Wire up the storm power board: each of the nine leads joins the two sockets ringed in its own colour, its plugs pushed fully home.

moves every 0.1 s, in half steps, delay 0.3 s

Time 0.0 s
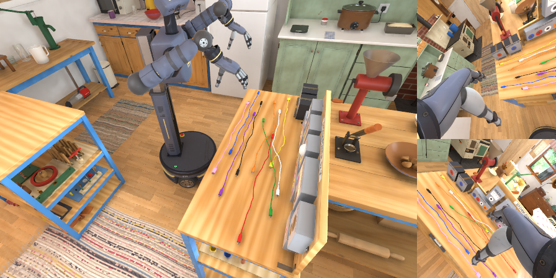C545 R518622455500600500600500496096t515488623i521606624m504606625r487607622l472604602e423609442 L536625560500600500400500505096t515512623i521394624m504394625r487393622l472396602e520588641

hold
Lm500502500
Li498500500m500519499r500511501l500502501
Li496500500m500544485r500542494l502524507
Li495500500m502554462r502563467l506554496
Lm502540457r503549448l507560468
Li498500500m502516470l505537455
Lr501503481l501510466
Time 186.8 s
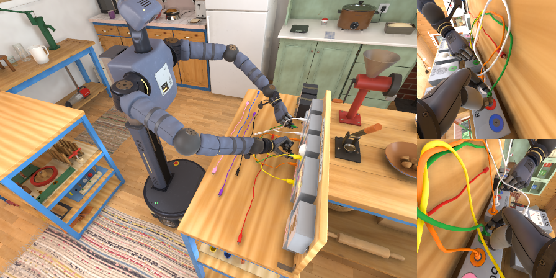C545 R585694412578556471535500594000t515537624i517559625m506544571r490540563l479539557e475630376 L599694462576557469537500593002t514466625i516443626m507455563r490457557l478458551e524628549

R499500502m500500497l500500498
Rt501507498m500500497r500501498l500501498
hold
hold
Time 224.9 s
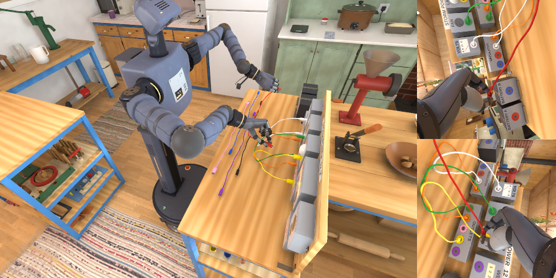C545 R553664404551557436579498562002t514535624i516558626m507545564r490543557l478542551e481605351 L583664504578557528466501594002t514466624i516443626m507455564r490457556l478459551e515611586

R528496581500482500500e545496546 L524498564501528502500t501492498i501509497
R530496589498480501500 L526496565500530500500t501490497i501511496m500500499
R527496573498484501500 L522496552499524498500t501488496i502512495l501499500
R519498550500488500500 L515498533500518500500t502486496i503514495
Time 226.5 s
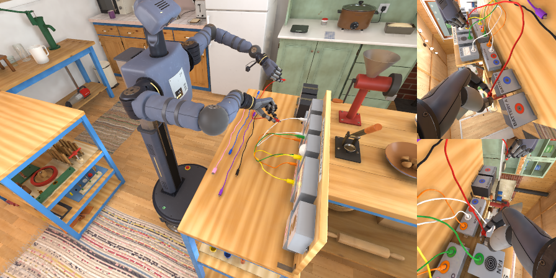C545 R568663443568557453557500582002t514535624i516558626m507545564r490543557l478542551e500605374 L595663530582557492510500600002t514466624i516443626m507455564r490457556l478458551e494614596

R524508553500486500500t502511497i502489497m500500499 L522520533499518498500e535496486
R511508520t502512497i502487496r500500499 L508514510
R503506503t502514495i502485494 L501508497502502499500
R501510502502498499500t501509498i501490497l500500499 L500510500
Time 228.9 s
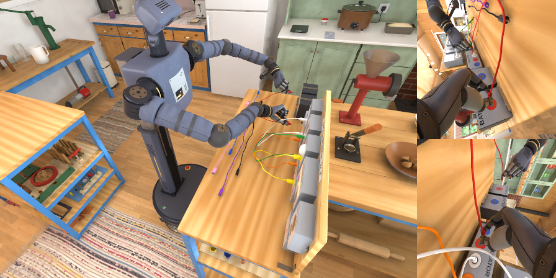C545 R594692466576558469537501593001t515535624i517558626m507545563r490543556l478542551e502645397 L615692541576557469537500593002t515467624i516444626m507455564r490457556l478458551e517634582

hold
Ri501492498 L497498499
Rl500500501
Rm500500501
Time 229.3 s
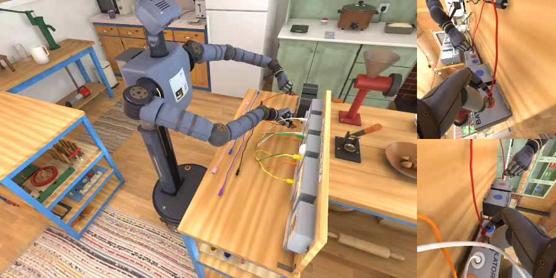C545 R600694463576558469537500593001t514535624i516557626m507545563r490543556l478542551e502646400 L619694539576558470537500593002t515467624i516443625m507455564r490457557l478458551e520639578

hold
R501500497
hold
hold
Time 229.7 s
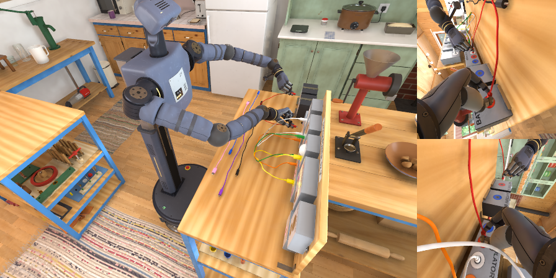C545 R600694464576558469537500593001t514535624i516558626m507545563r490543556l478542551e502646400 L619694539576557470537500593002t515467624i516443625m507455564r490457557l478458551e520638578

R502500499 L501498497
R509500495501496504500 L510498492501502502500
R518498490503492508500 L517496488501504502500
R520496489i502490496e508484504 L520496489501504502500t500492498e521514474
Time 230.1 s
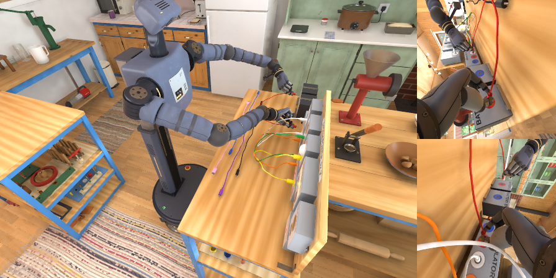C545 R600694463576558469537500593001t514535624i516558626m507545564r490543556l478542551e502646399 L619694539576557470537500593002t515467624i516443625m507455564r490457557l478458551e520638578

R516496492503498501500i502491497e502500506 L516498492e516516478
R511500496e501502508 L513500494e513512483
R511498496e503496508 L511498494e512510485
R512500492 L511498496e512508485
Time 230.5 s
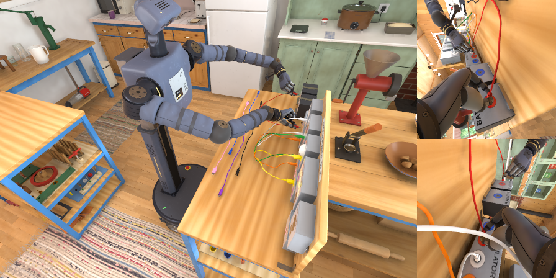C545 R603694462575560473534500594001t514535624i516558626m507545564r490543556l478542551e503642400 L622693537575558468539500592002t515467624i516443625m507455564r490457557l478458551e523640574

R511502490 L513500494t500491497e511508483
R509502490t501510497i501490497 Lt500489497i501509497m500500499r500500499
Rt500512496i501488496m500500499 Lt500487496i502511496
Rt500513495i502486495 Lt500486495i502513495
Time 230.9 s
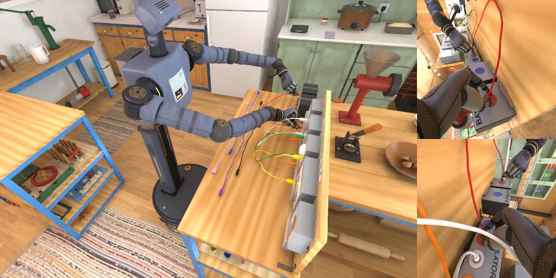C545 R605693461575561474534500594001t515535624i517558626m507545564r490543556l478542551e504642401 L624693536574559468539500592002t515467624i516444625m507455564r490457557l478458551e525642571

R508504491t500515495i502485494l500500499 L508502493t500484495i502514495
Rt501519493i503481492 Lt501481493i503518493
R509504490t501520492i503479491 Lt501480493i504519492
L511502494
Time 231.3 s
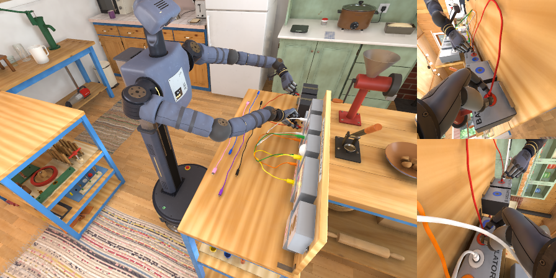C545 R605693461575561474533499594001t516535624i516558626m507545563r490543556l478542551e504642402 L625693536574559468539500592002t515466624i516444625m507455563r490457556l478458551e526643570

R509504490
R510504492 L508504493
Lt509484494i492516492
Rt503518493i496479490 L506508492t508485495i491513494
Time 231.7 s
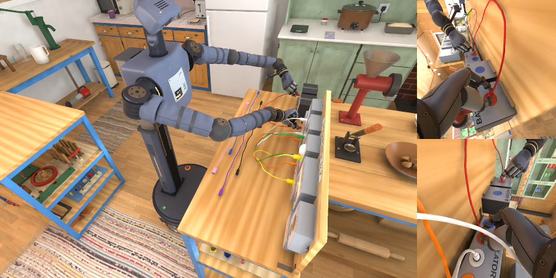C545 R606694460575561473534500594000t516536623i523557626m507545563r490543556l478541551e504641402 L625693536575558468539500592000t513464623i528447625m507455563r490457556l478458551e526643569

Li495516492
Rt506518494
Ri504480492 Li500513494
Lt502508504i493490504m500501511r500502510l501503509
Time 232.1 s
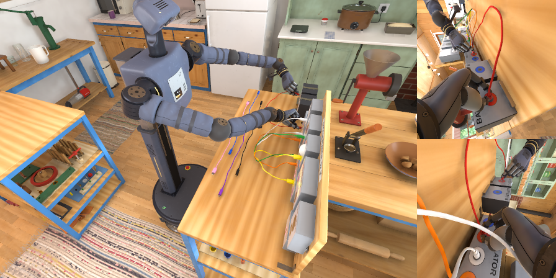C545 R606693460575560473534500594000t513537623i521557626m507545563r490543556l478541551e504641402 L625693536575558468539500592000t509459622i517450624m507455563r490457556l478458551e527643569

Lt503507505i495492505
Rt501519492i499478490 Ll500502507
Rt500518493i497479491
R505504496t501516494i499481492 Lt507501501i499499500m500500499r500500499l500500499
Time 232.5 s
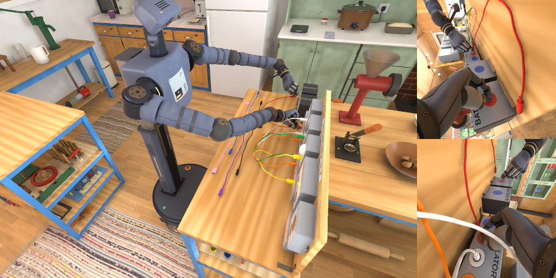C545 R606694460575561474534499594000t518536624i521557626m507545563r490543556l478541551e504641402 L626693535575558468539500592000t510453620i519455622m507456565r490458559l479459553e527643568

R504502494i500482493 Li500499500m500500497r500500497l501500497
Rt501515495 Lt506501501
Ri499483493 Lt506502500i501498501m500500497r500500497l501499498
R502500499500500500500t502514495i503484494 Ll500499498
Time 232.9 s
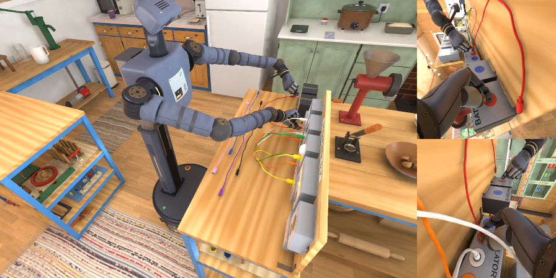C545 R606694460575561474534500594000t517536624i521557626m507545563r490543556l478541551e504641402 L626693535575558468539500592000t508454622i518454624m507456573r490459566l479461560e527643568

Lm500500498r500499498
Lt505502501i500497501
hold
Lt504502501i500497502
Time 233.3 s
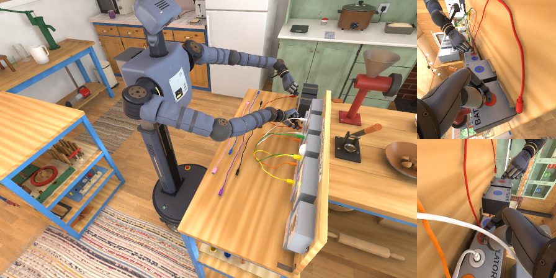C545 R606694461575561474533500594000t517536624i516557626m507545563r490543556l478541551e504641402 L626693535575559468539500592000t509454621i519454624m507456570r490459562l479460556e527643568

Rt500514495 Lt504503501i501496502
Rt500507498i500493498 Lt504505501i501495502
Rt500499500i500501500 Lt504512502i500488503m500500503r500500502l500500502
Rt500498500i500502500 Lt503519502i499480503m500500505r500502503
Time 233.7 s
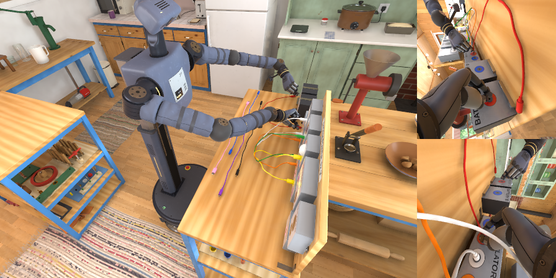C545 R606694461575561474533499594001t518536624i518557626m507545563r490543556l478541551e504641402 L626694535575559468539500592000t509454621i519454624m507456569r490459561l479460555e527643568

Rt500497500i500502500 Lt502517501i499481501m499500505r500501505
Rt500496500i500503500 Lt501510501i499488500r500501503l500500502
Rt499493500i499508499m500499503r500499502l501499502 Li498495499m500500501r500500502
R498500501t499495500i499507499m500499506r500499504l500499503 Lt501501501
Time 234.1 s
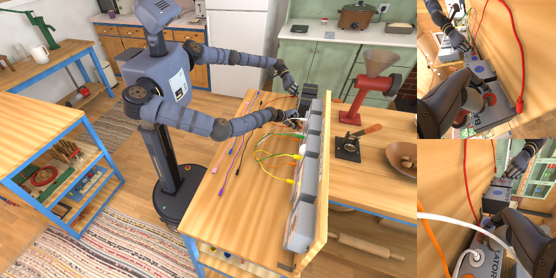C545 R606694460575561474534499594003t517534624i517560626m507545563r490543556l478541551e504641402 L626694535575559468539500592005t512468623i519440627m507456572r490460564l478460557e527643568

Rt498497500i498504499r500497505l501498506 Li498500499
Rm499500506r500499506l500500504 Lt501499500l501501501
Rm499500505l500500502 Lt501499500
Rm500499504r500501503l500500502 Li499501500
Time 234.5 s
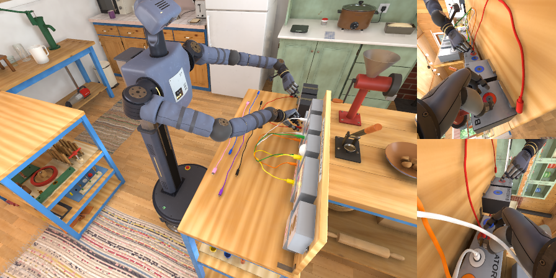C545 R606694460575561474533499594013t517528624i516567625m507544567r490542559l478540553e504641402 L626694535575559468539500592016t513475624i517432626m506456574r490460566l478460559e527643568

Rm500500502r500500502 Lt502499501
Rm500500502 Lt501499501
Rr500499501l501500501
Rl501500501
Rr500500501
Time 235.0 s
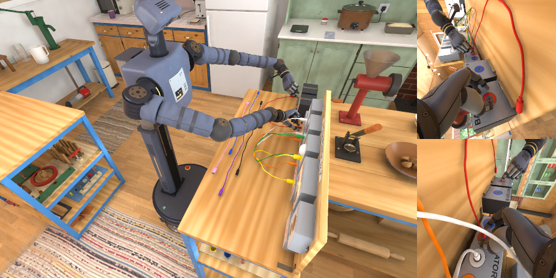C545 R606694460575561474533499594013t515527624i515567625m506543573r490541565l478540558e504641402 L626694535575559468539500592015t515474624i516433626m506456574r490460566l479461560e527643568

Rl500499501
R496502501499502498500
R495504504497504492500l500500501
R493506504494506489500
R492506503494506487500
R492504503497504491500
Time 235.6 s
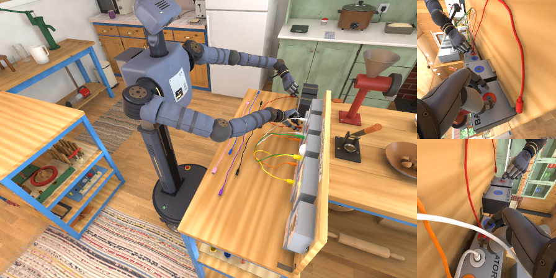C545 R606694461576560473534499594013t515527624i515567625m506543574r490540566l479539559e503642402 L626694535575559468539500592014t515473625i516433626m506456574r490460566l479461560e527643568

hold
R500500500
hold
Ri500501500
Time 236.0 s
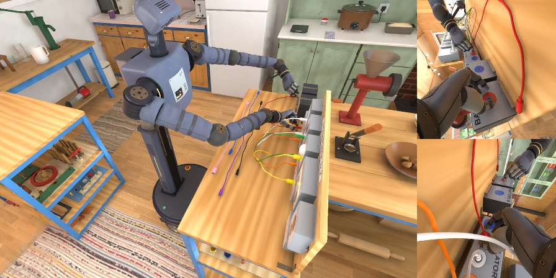C545 R605695461578553468538500593013t515527624i515567625m506543574r490540566l479539560e501649403 L626694535575559468539500592014t515473625i516433626m506456574r490460566l479461560e527643568

Rt500504500i500496500
Ri500496500
hold
Rt500503500i500496500
Rt500503500i500496500
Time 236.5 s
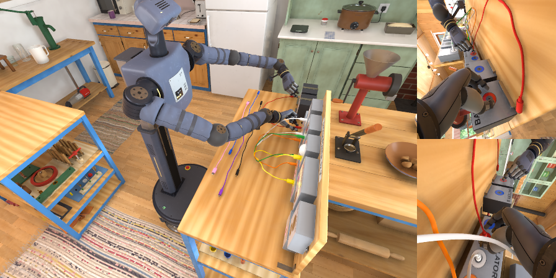C545 R605695461579553468538500593010t515529624i515566625m506543574r490540566l479539560e500649403 L626694535575559468539500592014t515473625i516433626m506456574r490460566l479461560e527643568

Ri500496500
Rt499503500i500496500
Rt499503500i500496500
Rt500501500
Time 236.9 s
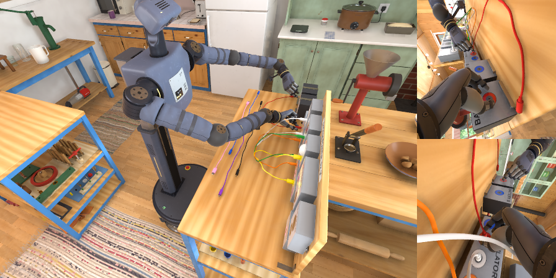C545 R605695461579553468538500593004t515533624i516561625m506543574r490540566l479539560e500649403 L626694535575559468539500592014t515473625i516433626m506456574r490460566l479461560e527643568

R500500500t501505498i501494498m500500499r500500499l500500499
Rt501512496i502488495m500500497r500500497l500500497
Rt502517494i503485493l501500497
Ri503486494m500500497r500500497
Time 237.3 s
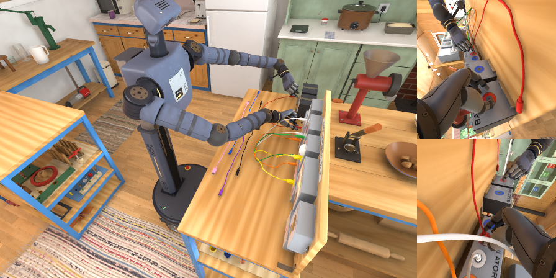C545 R605695461579553468538500593002t515534624i516559626m506543574r490540566l479539560e500649403 L626694535575559468539500592014t515473625i516433626m506456574r490460566l479461560e527643568

R500498500501500502500t503526489i504477489m500500497r500500497l501501498
R502496499503500508500t504532484i506470484m500500497l500500498
R504494499505500513500t504532484i505469483m500500497r500500497l500500498
R505492496505500515500m500500497r500500497l500500498
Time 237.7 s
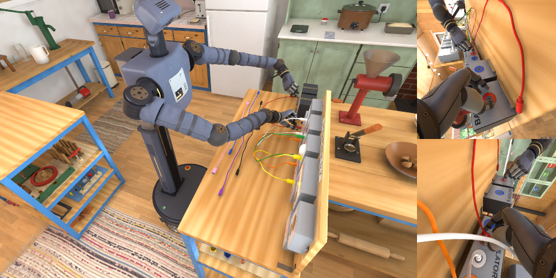C545 R605695461578553468538500593000t515535624i517557625m506544571r490540563l479539557e500649403 L626694535575559468539500592014t515473625i516433626m506456574r490460566l479461560e527643568

R505494496504500511500m500500497l500501498
Rm500500497r500501497l500501498
R504500494
Rm500501498l500501498
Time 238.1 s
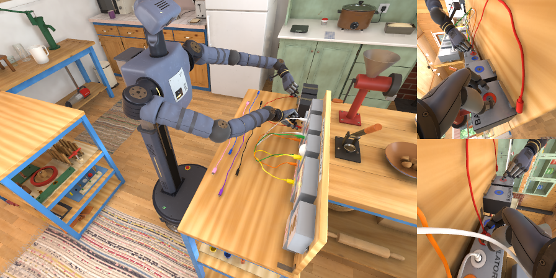C545 R605694461573561470538500593000t516537623i516557625m506544567r491540559l479540554e503644403 L626694535575559468539500592014t515473625i516433626m506456574r490460566l479461560e527643568

Rm500501498r499501499
R504500492500496500500
R505500490499490498500
R506502487499486498500r500501499
R507502485499486498500
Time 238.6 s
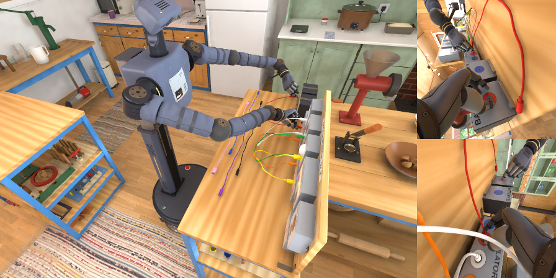C545 R605694461573562470537500593000t516537623i516557625m506545564r490541557l478541551e503643403 L626693535575559468539500592014t515473625i516433626m506456574r490460566l479461560e527643568

R508502487499490498500
hold
R509502489
R509502489500500500500
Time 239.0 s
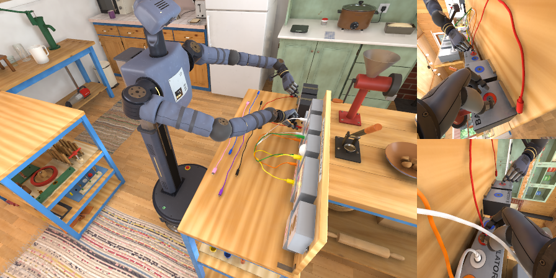C545 R605694461575562477529500596000t517537623i516558625m506545563r490542556l478541551e504640401 L626693535575558468539500592014t515473625i516433626m506456574r490460566l479461560e527643568

hold
hold
hold
R511502488501496502500e502490499
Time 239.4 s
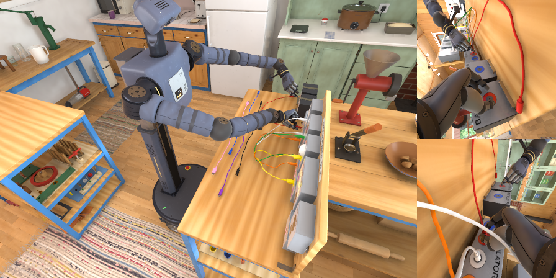C545 R605694461576561479526500596000t517537623i516558625m506545563r490543556l478541551e504639400 L626693535575558468539500592014t515473625i516433626m506456574r490460566l479461560e527643568

R514500485501494504500e507478502
R515500482501494502500e510476503
R517500482t500530485i506468482e506482504
R517500482e503490503
